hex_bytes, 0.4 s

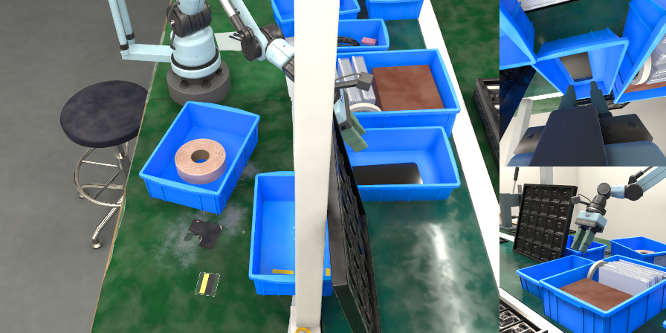R 167 812 831, 54 84 -2, 3 0 100, 30. Camera 927, -4 73 69, 100 6 0

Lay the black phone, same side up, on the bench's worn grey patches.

7A67BEA627C07C57A6420
